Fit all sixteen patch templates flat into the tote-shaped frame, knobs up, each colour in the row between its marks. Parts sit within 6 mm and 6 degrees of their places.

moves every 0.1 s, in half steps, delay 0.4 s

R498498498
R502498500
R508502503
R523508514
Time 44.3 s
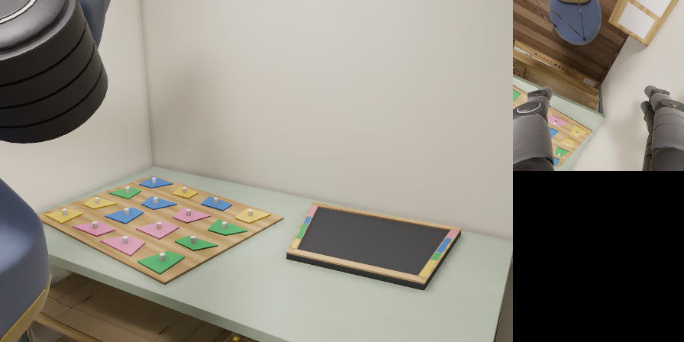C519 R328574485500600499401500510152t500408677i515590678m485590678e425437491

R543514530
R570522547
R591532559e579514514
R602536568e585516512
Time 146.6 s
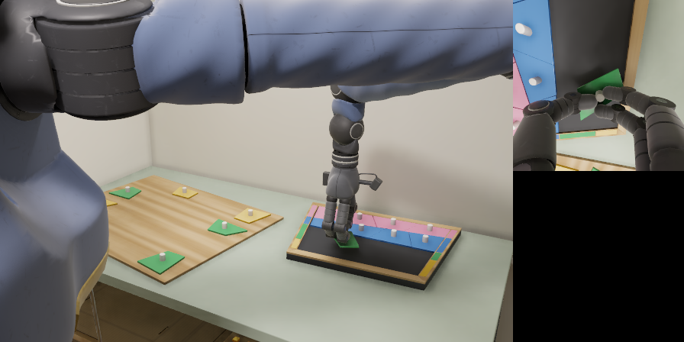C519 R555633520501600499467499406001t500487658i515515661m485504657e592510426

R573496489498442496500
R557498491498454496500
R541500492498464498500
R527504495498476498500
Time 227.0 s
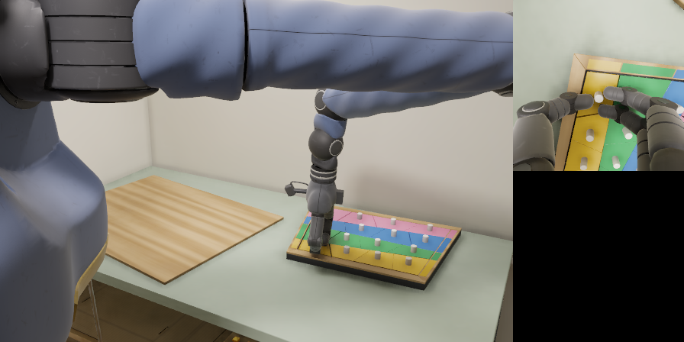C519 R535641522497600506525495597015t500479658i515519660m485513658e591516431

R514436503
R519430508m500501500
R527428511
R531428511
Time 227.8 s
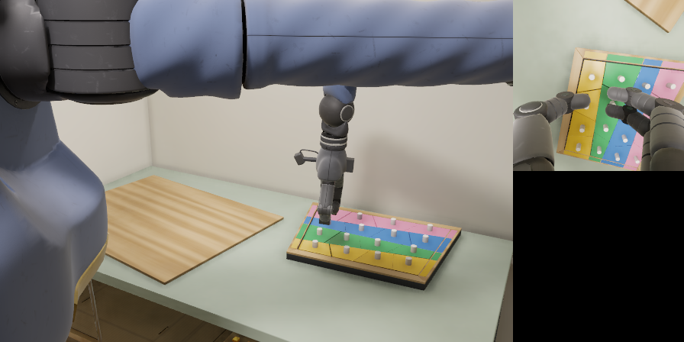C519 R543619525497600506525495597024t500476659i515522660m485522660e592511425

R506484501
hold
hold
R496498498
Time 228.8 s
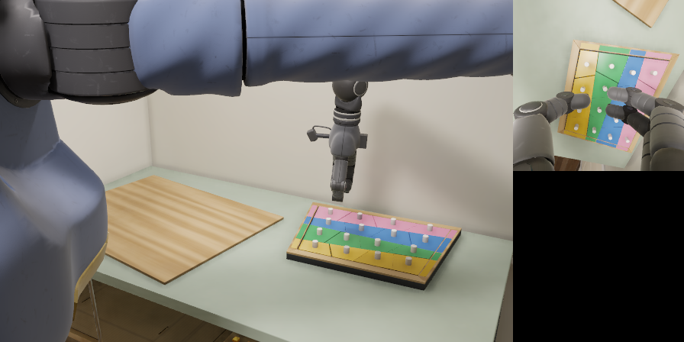C519 R548609527497600506525495597024t500476659i515522660m485523660e592509424

Ri500508508m500508508
Ri500505504m500505504
Rt500496503
Rt500499501
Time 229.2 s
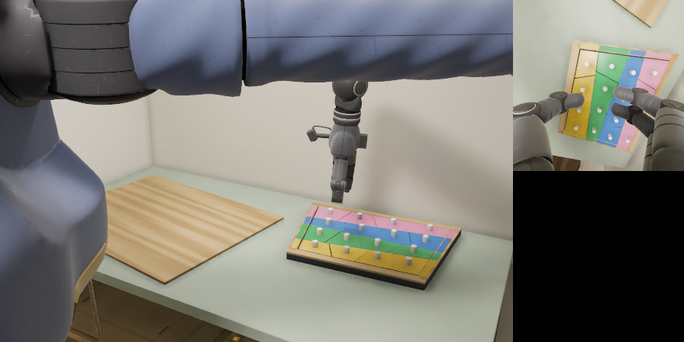C519 R548609527497600506525495597054t500461665i515538668m485538668e592509424

hold
Rt500502498
hold
Rt500501499
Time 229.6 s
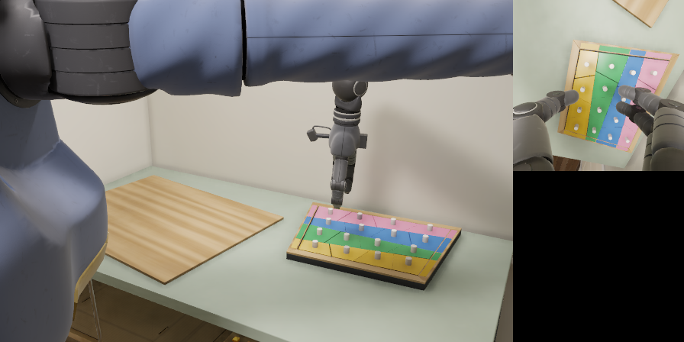C519 R548609527497600506525495597065t500454672i515542672m485542672e592509424

hold
hold
hold
hold
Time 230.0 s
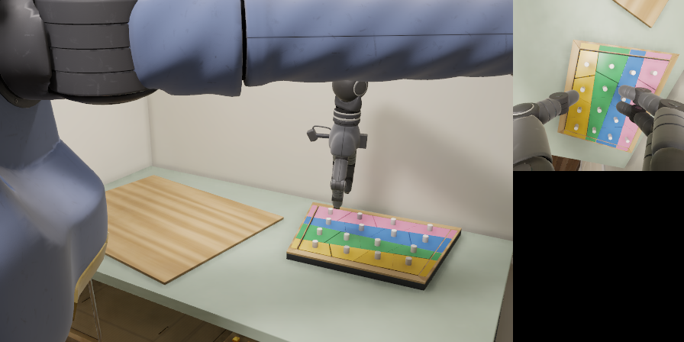C519 R548609527497600506525495597063t500456670i515542672m485542672e592509424

hold
hold
hold
hold
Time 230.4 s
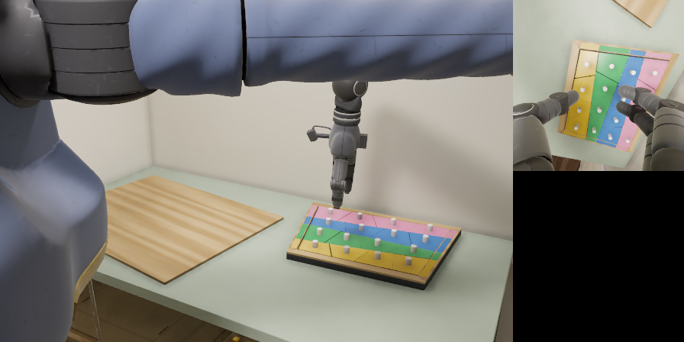C519 R548609527497600506525495597064t500456670i515542672m485542672e592509424

hold
hold
hold
hold
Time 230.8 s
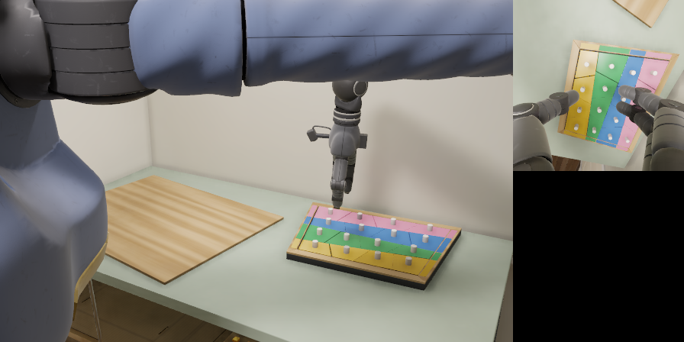C519 R548609527497600506525495597064t500456670i515542672m485542672e592509424

done
